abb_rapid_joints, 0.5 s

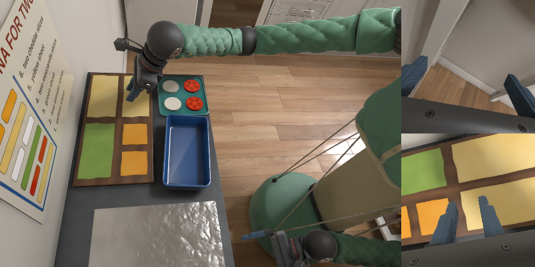R joints 52 32 -40 99 -140 98 40, 900 -211 984, 46 0 -89, -1 -100 0, 30. L joints -24 8 -5 132 -6 -44 -145, 560 241 736, 90 0 -44, 17 -93 33, 110. Torso joints 671. Camera 847 302 1559, -19 -52 -83, -98 13 15
T_ROB_R: MoveAbsJ [52.3,31.9,-40.4,99.4,-140.1,97.7,39.7], vmax, fine, tool0;
T_ROB_R: g_MoveTo 30.4;
T_ROB_L: MoveAbsJ [-23.9,8.4,-4.6,132.1,-6.1,-44.4,-145.1], vmax, fine, tool0;
T_ROB_L: g_MoveTo 110.0;
Set_torso [671.1];

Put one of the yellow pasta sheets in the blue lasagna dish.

T_ROB_R: MoveAbsJ [50.7,32.4,-40.8,99.8,-140.9,96.3,40.4], vmax, fine, tool0;
